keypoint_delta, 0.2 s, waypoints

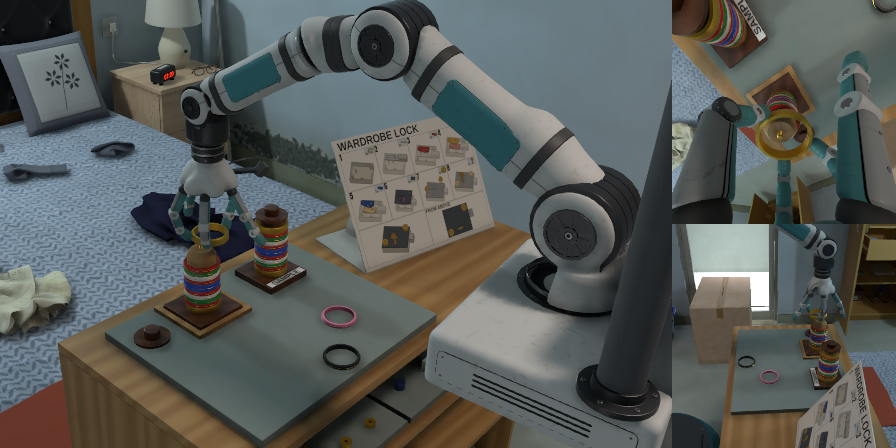R -199 707 1294, 1 100 0, -60 0 -80, 66, tips 0 -40 146, 97 -31 142, 25 33 146, -24 34 146, -90 -29 145. Base. Camera 908, 2 47 88, 100 -5 0

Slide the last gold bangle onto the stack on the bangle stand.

R485506500490500488508500512t500509497i502500498m495492498r503494498l500500500 B500500500
